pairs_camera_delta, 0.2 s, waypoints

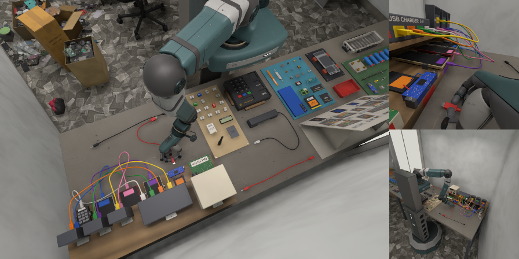R -103 143 903, 14 81 57, -96 26 -14, 3, tips 19 30 106, 19 53 108, 7 44 65. Base. Camera 1690, 3 -38 -93

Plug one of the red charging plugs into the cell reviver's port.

position x=+0 y=+0 z=+4 rotation rx=+4.1 ry=-2.1 rz=-2.3 grip=-3 thumb thumb_x=-1 thumb_y=+1 thumb_z=-1 index index_x=+0 index_y=-3 index_z=-1 middle middle_x=+0 middle_y=+0 middle_z=-1 | base forward=+0 left=+0 turn_left=+0.0
